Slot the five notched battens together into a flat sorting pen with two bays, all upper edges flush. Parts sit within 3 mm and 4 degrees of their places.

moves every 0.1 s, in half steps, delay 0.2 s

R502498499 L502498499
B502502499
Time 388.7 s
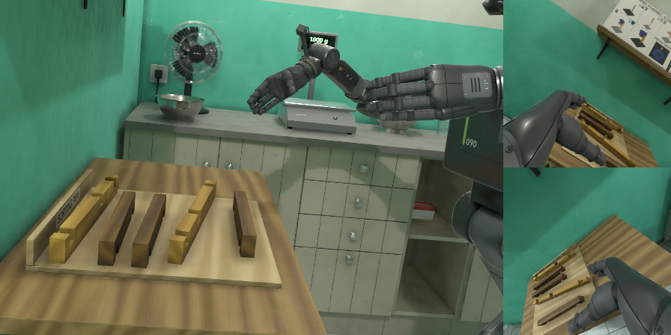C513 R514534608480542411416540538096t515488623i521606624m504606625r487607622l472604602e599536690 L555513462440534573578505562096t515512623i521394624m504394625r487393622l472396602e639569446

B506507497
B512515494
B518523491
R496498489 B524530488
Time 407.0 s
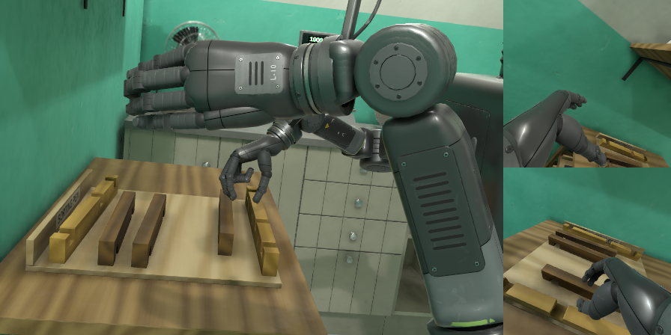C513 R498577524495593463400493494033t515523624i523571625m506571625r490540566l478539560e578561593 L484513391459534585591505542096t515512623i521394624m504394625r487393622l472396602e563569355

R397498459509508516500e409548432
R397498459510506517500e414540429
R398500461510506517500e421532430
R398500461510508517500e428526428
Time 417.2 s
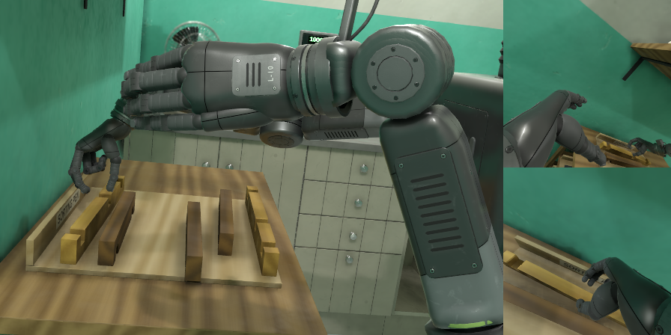C513 R429580519518595474402517493033t515523624i523571625m506571625r490540566l478539560e520542554 L484513391459534585591505542096t515512623i521394624m504394625r487393622l472396602e563569355

R502500503500500500500
hold
hold
R503516501
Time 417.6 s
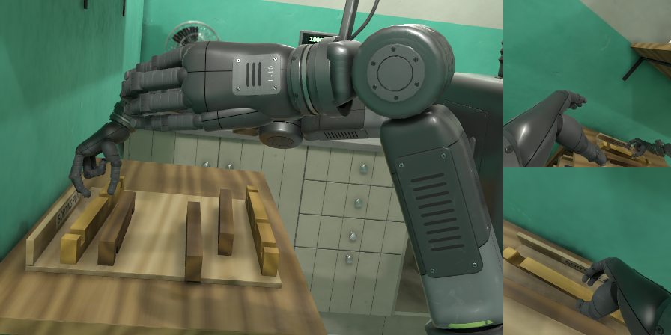C513 R430581519520594474402518492033t515523624i523571625m506571625r490540566l478539560e520542553 L484513391459534585591505542096t515512623i521394624m504394625r487393622l472396602e563569355

R505532502500498500500
R505542502
R503534501
R503520501
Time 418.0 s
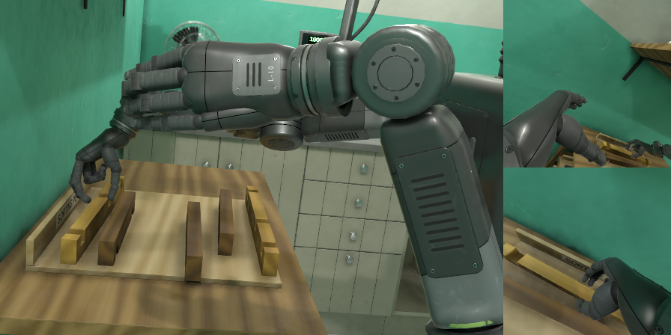C513 R430586519520594474402519491033t515523624i523571625m506571625r490540566l478539560e520544553 L484513391459534585591505542096t515512623i521394624m504394625r487393622l472396602e563569355

R503506501
hold
hold
Rt500505500i500495500m500495500
hold
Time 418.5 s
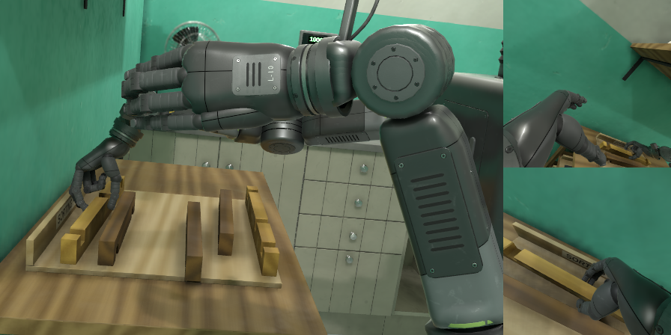C513 R430589519520594474402519491033t515523624i523571625m506571625r490540566l478539560e520545553 L484513391459534585591505542096t515512623i521394624m504394625r487393622l472396602e563569355

Ri500495500m500495500
Rt500504500i500495500m501500500
Rt500503499i500498499m500498499
Rt501514496i499494498m500493497r500500498l501500498
Rt502523492i499489496m499489495r500500497
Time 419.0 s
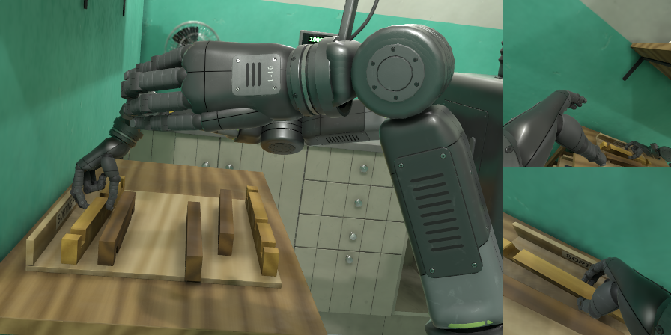C513 R430589519520594474402519491025t515527625i524566626m506567625r490540566l478539560e520545553 L484513391459534585591505542096t515512623i521394624m504394625r487393622l472396602e563569355

Rt503526491i498488496m499488495l501500497
R501488502i498487496r500500497
R503472501m500488496r500500497l501500497
R502446499
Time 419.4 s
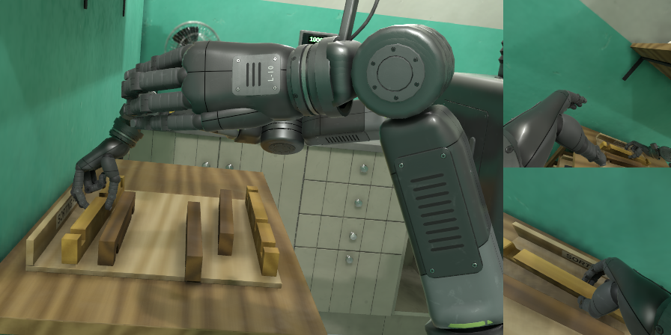C513 R430589519520594474402519491021t515529624i523565625m506565624r490540562l479539557e520545553 L484513391459534585591505542096t515512623i521394624m504394625r487393622l472396602e563569355

R502424499r500500497l500500498
R505418502498508501500l500500498
R514432504498522501500
R521458504500534500500t502524492r500501498l500501498
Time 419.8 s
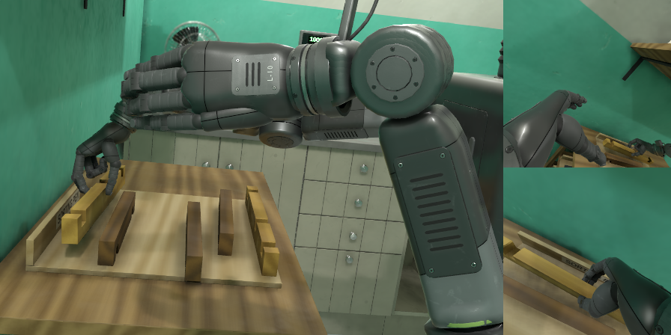C513 R430577519520594474402518492021t515530624i523566625m507565625r490540559l479539554e520540554 L484513391459534585591505542096t515512623i521394624m504394625r487393622l472396602e563569355

R525478507500540500500
R529494507500542500500e518518529
R533498506499542498500r499501499l500501499
R544496505499542498500
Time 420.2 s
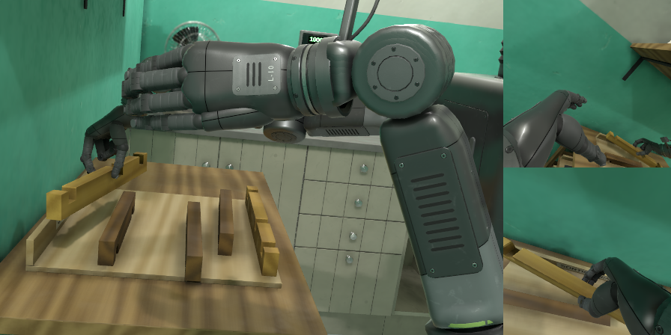C513 R434572520512594470403518516021t515530624i523566625m507566625r491541557l479540552e523541561 L484513391459534585591505542096t515512623i521394624m504394625r487393622l472396602e563569355

R557496507500542500500
R566496507500542500500r500501499l500501499
R567498508500542500500
R561496507499542498500
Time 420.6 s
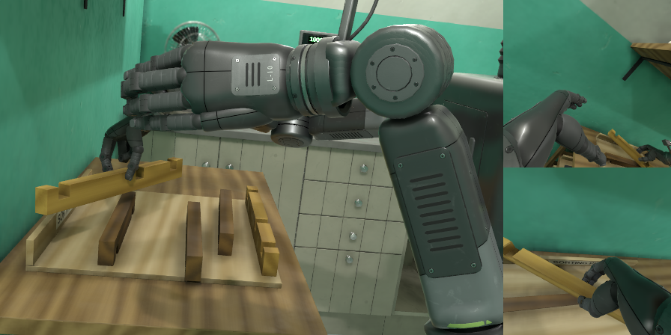C513 R444572521503594467411518543021t515530624i523566625m507566625r490542556l478541552e529544568 L484513391459534585591505542096t515512623i521394624m504394625r487393622l472396602e563569355

R559498506499542498500
R550496504499542498500
R543496503499542498500
R529496502500542500500
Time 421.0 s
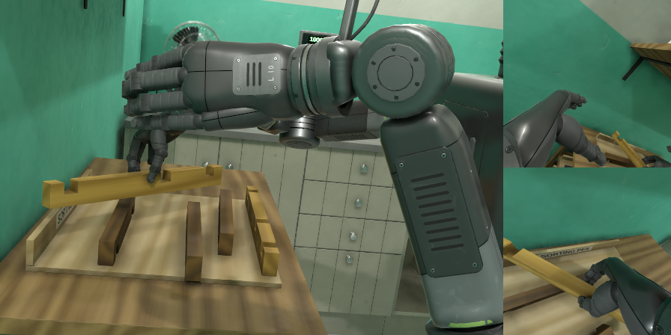C513 R454572522494594467427518566021t515530624i523566625m507566625r490542556l478542551e532546572 L484513391459534585591505542096t515512623i521394624m504394625r487393622l472396602e563569355

R515496503500542500500
R507498501499542498500e482482485
R503496501499542498500e479466487
R503496501502542499500e478458489
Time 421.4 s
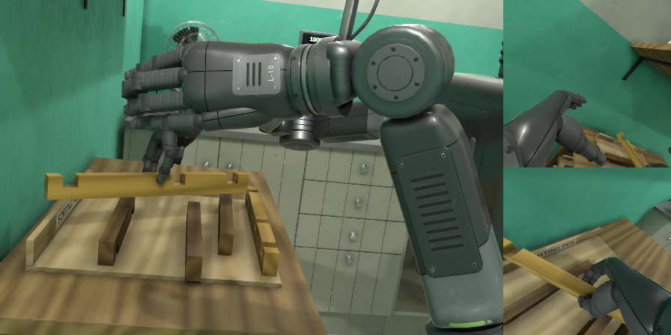C513 R458572523485594470448518583021t515530624i523566625m507566625r490542556l478542551e531546570 L484513391459534585591505542096t515512623i521394624m504394625r487393622l472396602e563569355

R504496500500542500500e478460485
R503496501500542500500e480462486
R504496500500542500500e478458481
R503498501500542500500e479462480
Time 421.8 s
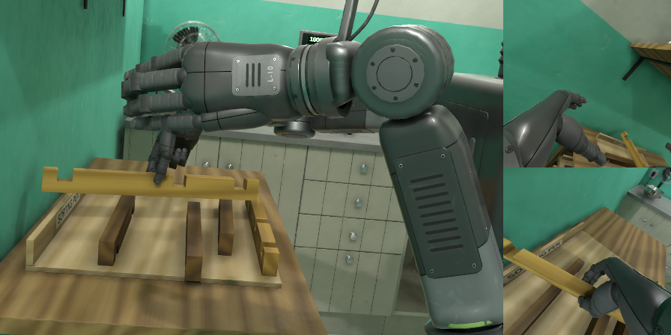C513 R457572523477594475473518595021t515530624i523566625m507566625r490542556l478542551e527538568 L484513391459534585591505542096t515512623i521394624m504394625r487393622l472396602e563569355

R503496501500542500500e477460476
R503494501499542498500e479460475
R504496500499542498500e482464476
R504496500500542500500e483464473
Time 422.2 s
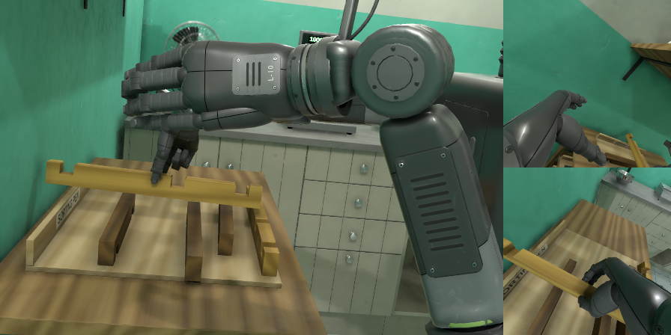C513 R457572524472594483501518598021t515530624i523566625m507566625r490542556l478542551e523530564 L484514391459534585591505542096t515512623i521394624m504394625r487393622l472396602e563569355

R503498501500542500500e481462470
R502496499500542500500i499487496m499487494r500501500e482460469
R502496499500542500500e484462468
R497494499500542500500e484464463
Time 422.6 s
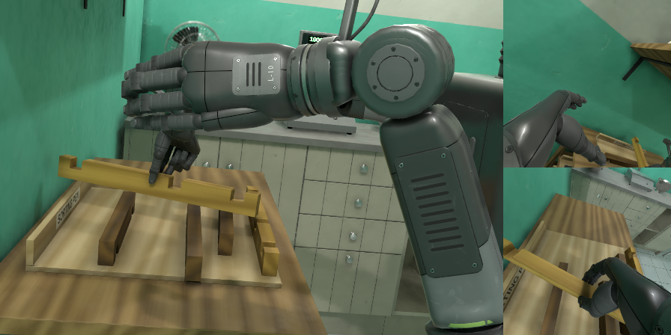C513 R457572524468594491528518594021t515530624i523566625m506566625r490543556l478542551e520523559 L484514391459534585591505542096t515512623i521394624m504394625r487393622l472396602e563569355

R486496499500542500500e480468452
R483496498500542500500e480470447
R493496499500542500500e486466455
R504496500500542500500e491470464
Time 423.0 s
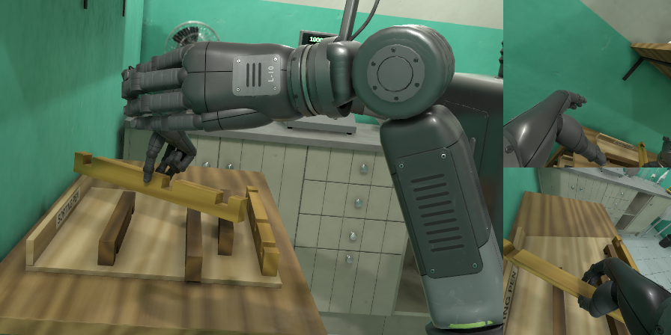C513 R455572524467594501554518583021t515530624i524565625m506565625r490543556l478542551e516517550 L484513391459534585591505542096t515512623i521394624m504394625r487393622l472396602e563569355

R510496501500542500500e493474467
R510498501500542500500e493480467
R509496500500542500500e495480466
R507496501500542500500e495492471
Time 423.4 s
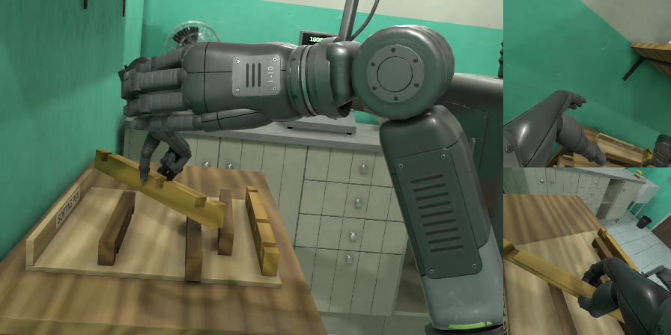C513 R456572524468594509572518567021t515529624i524565625m506565625r490543556l478542551e515513545 L484513391459534585591505542096t515512623i521394624m504394625r487393622l472396602e563569355

R507494501498542501500
R507500501500542500500
R505498502500542500500
R504504500500542500500
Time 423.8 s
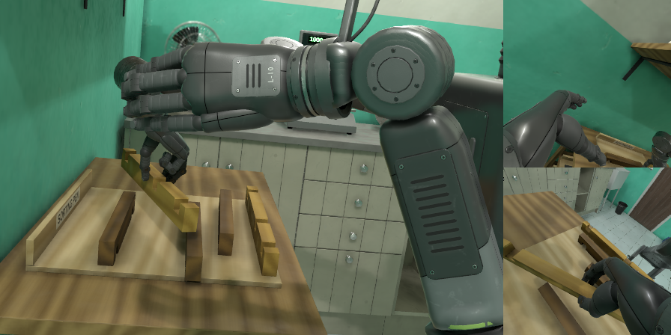C513 R457572524472594518589518541021t515529624i524565625m506565625r490543556l478542551e514511539 L484514391459534585591505542096t515512623i521394624m504394625r487393622l472396602e563569355

R503512501500542500500
R503532501500532500500
R501556502500518500500
R503566501
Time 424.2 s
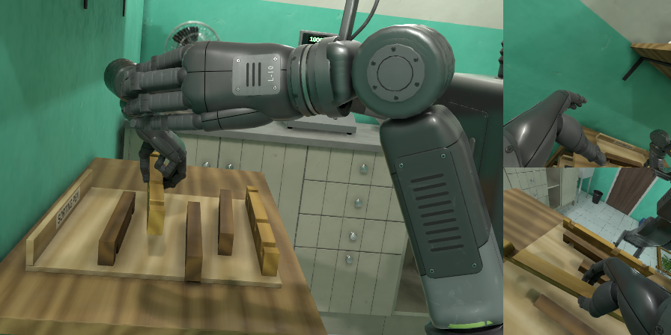C513 R457575524479594525597518516021t515529624i524565625m506565625r490543556l478542551e512516534 L484513391459534585591505542096t515512623i521394624m504394625r487393622l472396602e563569355

R504556503
R503532501
R503512501
R503500501
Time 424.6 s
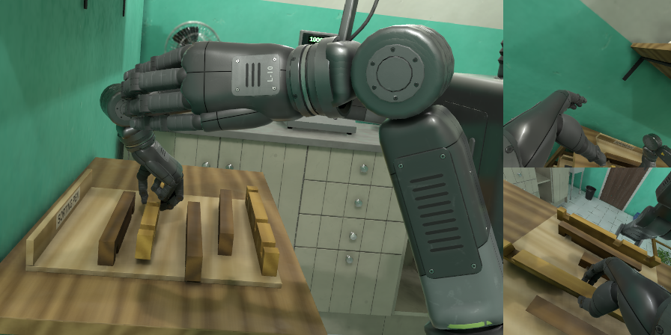C513 R457586524479594526598518513021t515529624i524565625m506565625r490543556l478542551e512522533 L484514391459534585591505542096t515512623i521394624m504394625r487393622l472396602e563569355

hold
hold
Rt503524491l501498502
hold
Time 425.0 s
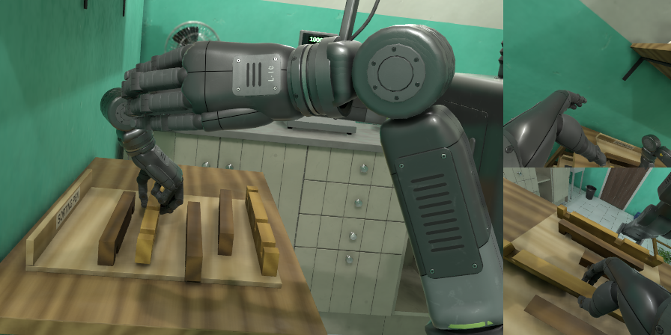C513 R457587524479594526597518513021t515529624i524565625m506565625r490543556l478542551e512523533 L484513391459534585591505542096t515512623i521394624m504394625r487393622l472396602e563569355

hold
Rl501498502
hold
Rl502498501
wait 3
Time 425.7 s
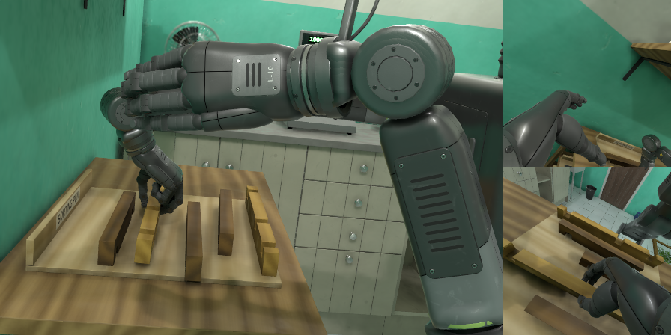C513 R457587524479594526597518513021t515530624i524565625m506565625r490543556l480538554e512523533 L484513391459534585591505542096t515512623i521394624m504394625r487393622l472396602e563569355

R499500503500502496500
R499504503500502488500
R500510500
R502510499500500496500
hold
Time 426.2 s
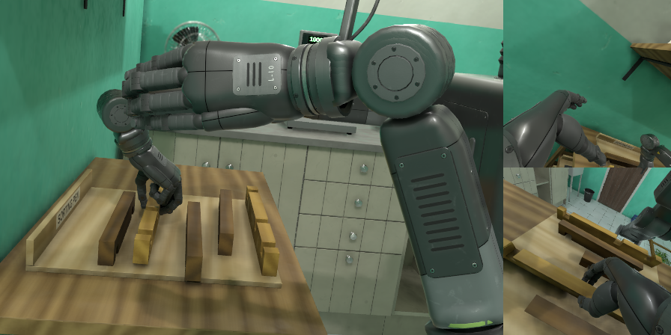C513 R457588524484595526598513512021t515530624i524565625m506565625r490543556l480538554e511526527 L484513391459534585591505542096t515512623i521394624m504394625r487393622l472396602e563569355

hold
hold
hold
hold
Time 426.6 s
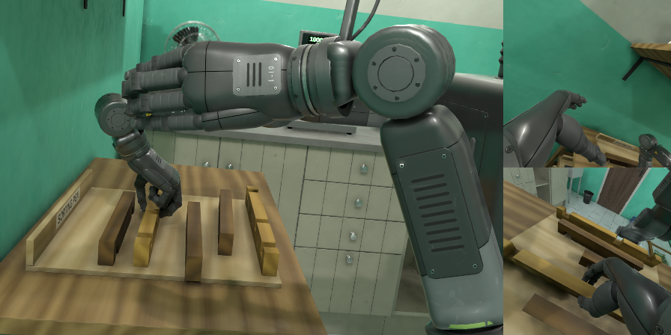C513 R457589524484595526598513512021t515530624i524565625m506565625r490543556l480538554e511526527 L484513391459534585591505542096t515512623i521394624m504394625r487393622l472396602e563569355

R504500503t501512496i499493498m500493497l499500500
Rt499500500i500499500m500499500l500500501
Rt500499500i500501500m500501500l501500500
Rt500499500i500502500m500502500l501500500
Rt500499500i500503500m500503500
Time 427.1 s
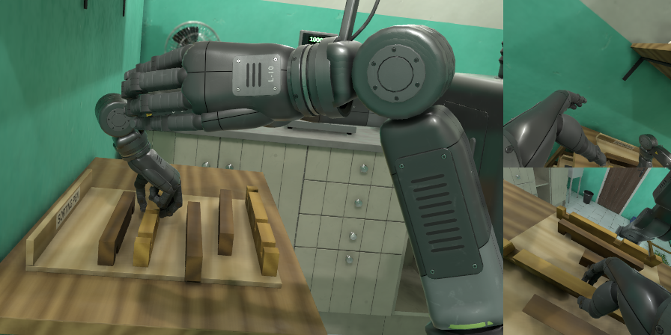C513 R457589524484595526598513512025t515527624i524567625m506566625r490543556l480538554e511526527 L484513391459534585591505542096t515512623i521394624m504394625r487393622l472396602e563569355

R501498502t500498500i500503500m500503500
Rt500497500i500503500m500503500
Rt500496500r500499502l500500501
Rr500500504l500501503
Rm500501500r500499504l500500503
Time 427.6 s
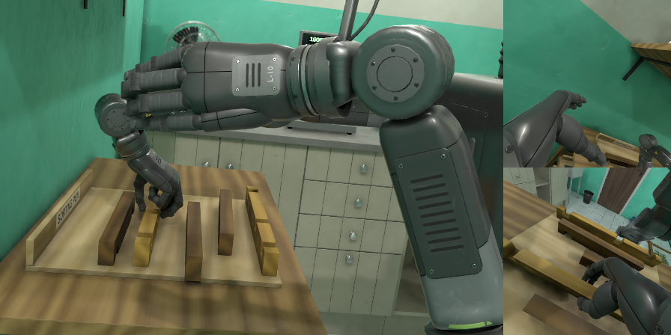C513 R457589524484595526598513512030t515525624i524570625m506570625r490543556l479537554e511526527 L484513391459534585591505542096t515512623i521394624m504394625r487393622l472396602e563569355

hold
R503494501r500497504l500501503
R503482501i500501500r500498504
R504462503r500499504
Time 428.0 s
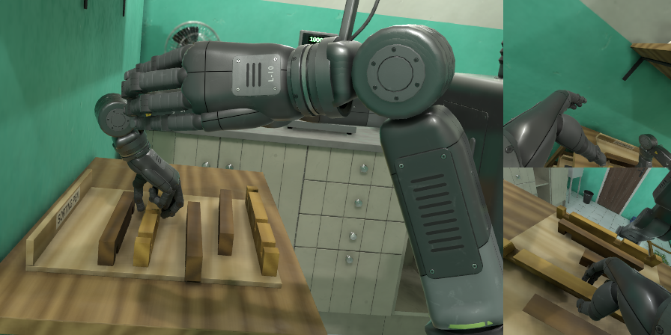C513 R457589524484595526598513512033t515523624i524571625m506571625r490542560l479538557e511526527 L484513391459534585591505542096t515512623i521394624m504394625r487393622l472396602e563569355

R515448506502502499500
R536440507503502498500r500500502
R565452509506504494500e513440573
R591468515509506492500e523432581
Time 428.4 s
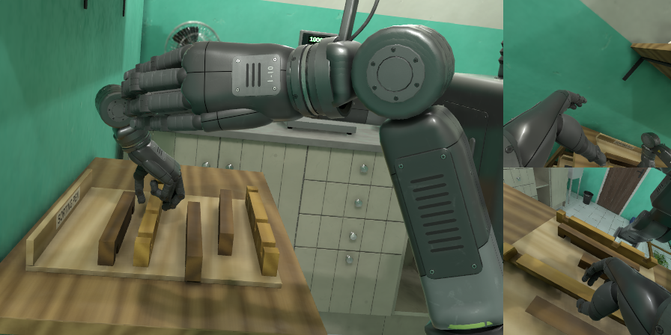C513 R458582524485595527599512512034t515522624i524571625m506571625r490540565l479539559e512520532 L484513391459534585591505542096t515512623i521394624m504394625r487393622l472396602e563569355

R609488519512508489500e525440573
R615498518512508489500
R610504516512508489500
R596508515510506490500
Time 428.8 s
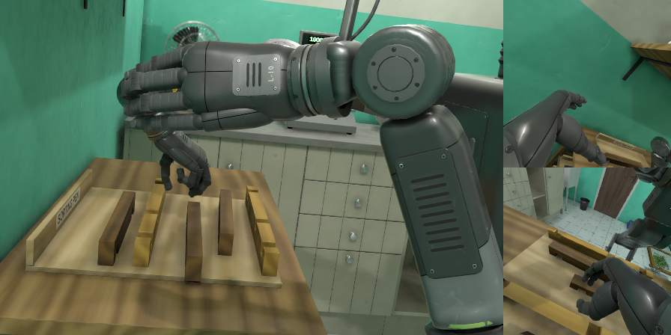C513 R475577527490594533599507509034t515522624i524572625m506571625r490540566l479539559e516509547 L484513391459534585591505542096t515512623i521394624m504394625r487393622l472396602e563569355

R573514512507506492500
R546520508503504494500
R525518504
R511510503
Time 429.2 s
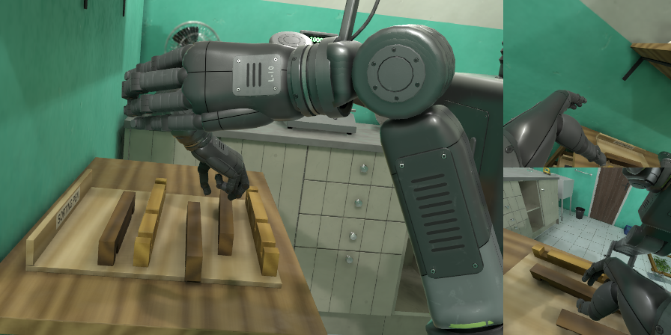C513 R492578530496592539600501506034t515522624i524572625m506571625r490540566l479539559e520508555 L484513391459534585591505542096t515512623i521394624m504394625r487393622l472396602e563569355

R504502500
hold
hold
R501518502
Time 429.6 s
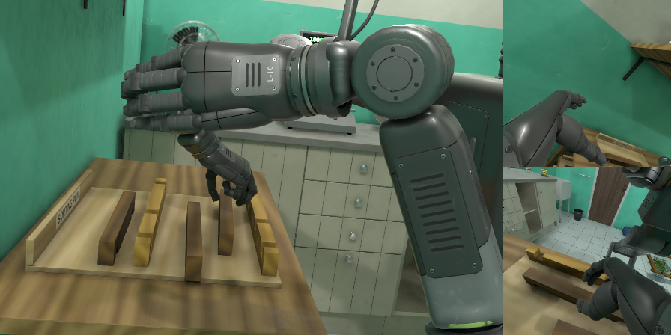C513 R494581530498592540600500505034t515522624i524572625m506571625r490540566l479539559e520509556 L484513391459534585591505542096t515512623i521394624m504394625r487393622l472396602e563569355

R501536502
R501546502502500499500
R500536500
R502522499
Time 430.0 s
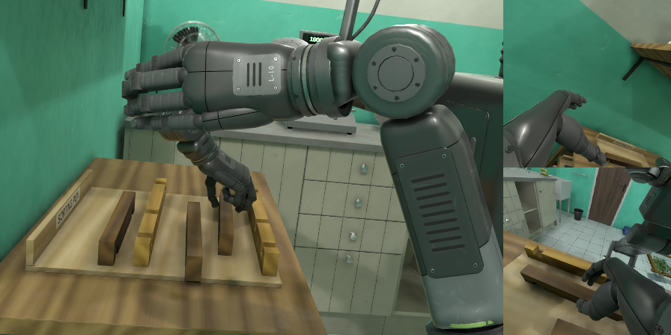C513 R494586530498592540600500505034t515522624i524572625m506571625r490540566l479539559e519512555 L484513391459534585591505542096t515512623i521394624m504394625r487393622l472396602e563569355

R503508501
hold
hold
hold
Rt500504500i500496500m500495500
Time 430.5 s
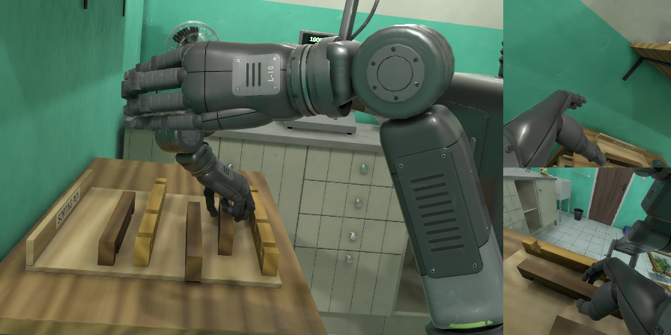C513 R494589530498592540600500505034t515522624i524572625m506571625r490540566l479539559e518514554 L484513391459534585591505542096t515512623i521394624m504394625r487393622l472396602e563569355

hold
Ri500496500
Rt500503500i500496500m500495500
Rt500503500i500496500
Rt500503500i500496500m500501500
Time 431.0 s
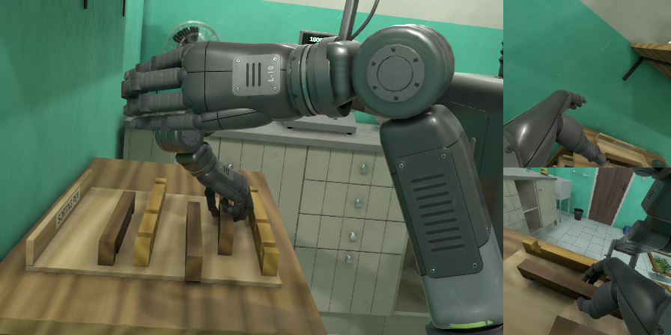C513 R494589530498592540600500505026t515526624i524568625m506567625r490540566l479539559e518514554 L484513391459534585591505542096t515512623i521394624m504394625r487393622l472396602e563569355

Rt500499500i500495500m500501500
Rt501509498i499496499m500495498r500500499
Rt502519494i498492497m499489496r500500497l500500498
Rt503528491i498488496m499486495l501500497
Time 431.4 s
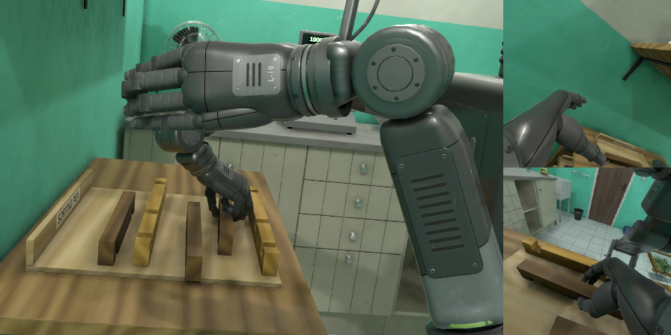C513 R494589530498592540600500505024t515526624i524564626m506565625r490540566l479539559e518514554 L484513391459534585591505542096t515512623i521394624m504394625r487393622l472396602e563569355

R501490502m499488495r500500497
R501474502i498488496m500487495r500500497l501501497
R501450502
R503428501r500500497l500500498
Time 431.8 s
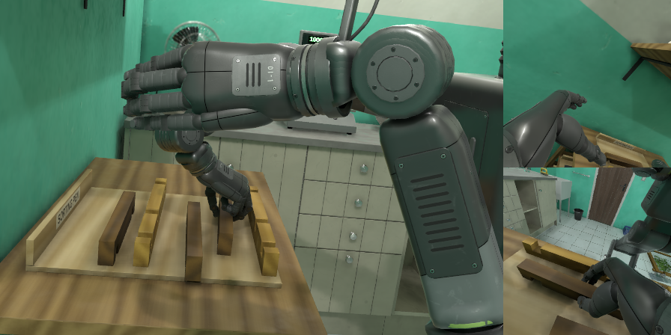C513 R494588530498592540600500505021t515529624i524564625m506564625r490540562l479539556e518513554 L484513391459534585591505542096t515512623i521394624m504394625r487393622l472396602e563569355

R503424501499492503500r500500497l500500498
R502436503501480502500
R502460508500468500500r499501498l500501498e507470501
R501480511500462500500e505480502
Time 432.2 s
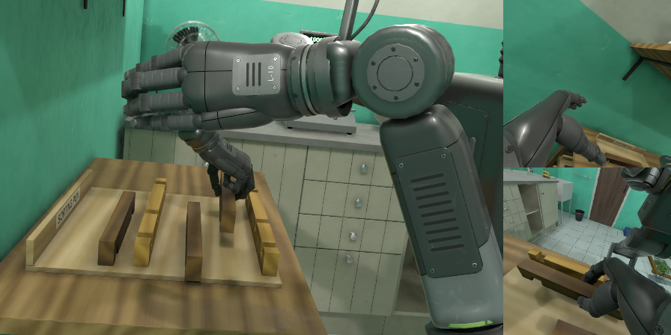C513 R494575530495592540599501511020t515528624i523564625m507564625r491540559l479540553e521507556 L484513391459534585591505542096t515512623i521394624m504394625r487393622l472396602e563569355

R502494515500460500500e506488506
R499498519500460500500t502526491r500501499l500501499e509490511
R498498522500460500500e509490511
R496498525500460500500e512490516
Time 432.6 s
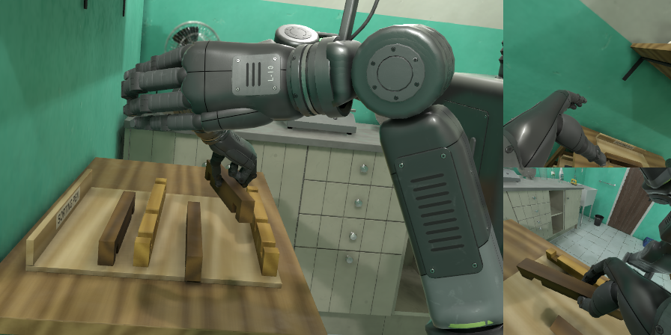C513 R493573533485592537593500536020t515528624i523564625m507564625r490541557l479541552e522503558 L484513391459534585591505542096t515512623i521394624m504394625r487393622l472396602e563569355

R495496528500460500500r500501499l500501499
R496498530500460500500
R495498532500460500500
R494496533500460500500
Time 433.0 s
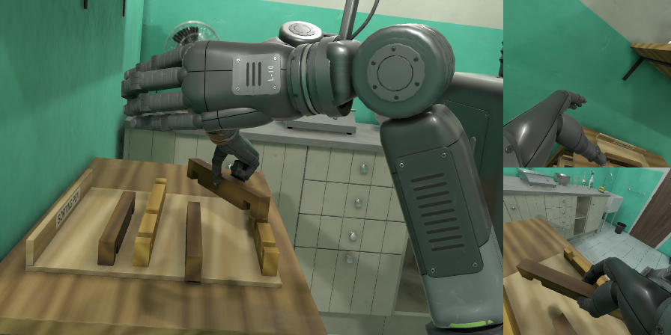C513 R492573537476592532580500560020t515528624i523564625m507564625r490542556l478542551e525502562 L484513391459534585591505542096t515512623i521394624m504394625r487393622l472396602e563569355

R493496536500460500500
R492498539500460500500
R491498542501460502500
R491498544501460502500
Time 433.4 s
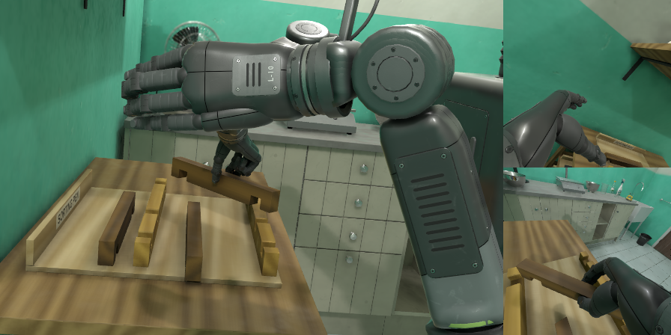C513 R490573544469592524561500579020t515528624i523564625m507564625r490542556l478542551e530500569 L484513391459534585591505542096t515512623i521394624m504394625r487393622l472396602e563569355

R490496547500460500500
R488496548500460500500
R487496551500460500500
R487498551501460502500
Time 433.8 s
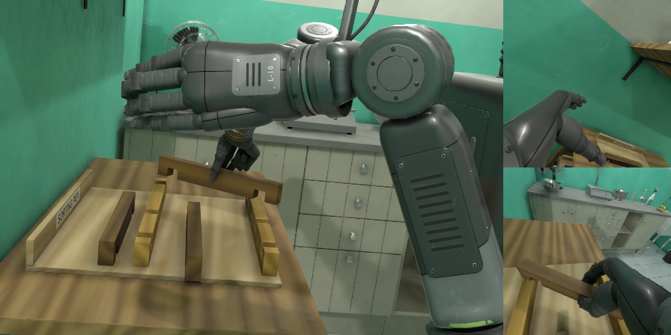C513 R487573551464592516541500591020t515528624i523564625m507564625r490542556l478542551e535500575 L484513391459534585591505542096t515512623i521394624m504394625r487393622l472396602e563569355

R486496553501460502500
R486498553500460500500e571534561
R486498552500462500500e572546558
R488504548500466500500e563554547
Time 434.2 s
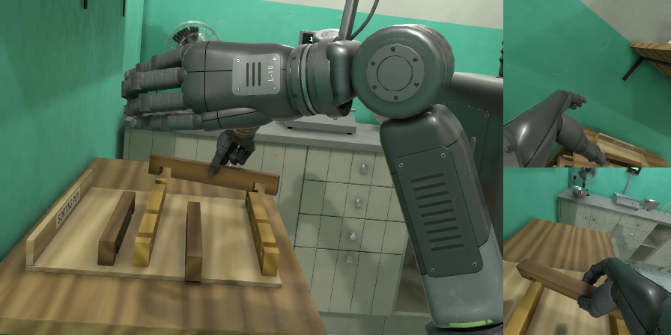C513 R484573562460592504512500599020t515528624i523564625m507564625r490542556l478542551e549504588 L484513391459534585591505542096t515512623i521394624m504394625r487393622l472396602e563569355

R489510538501474502500e548540533
R494516526501484502500e529532518
R498516513501492502500
hold
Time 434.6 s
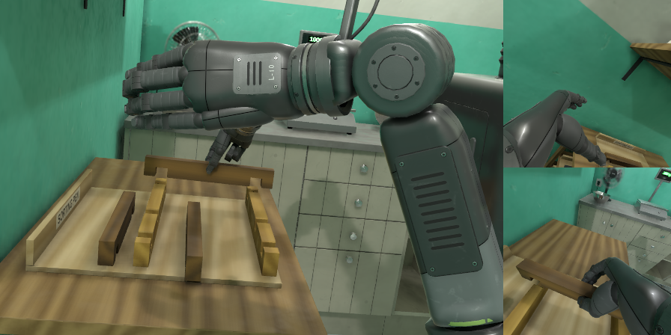C513 R482575569460592497495500600020t515528624i523564625m507564625r490542556l478542551e558511595 L484513392459534585591505542096t515512623i521394624m504394625r487393622l472396602e563569355

hold
hold
hold
hold
R501496497
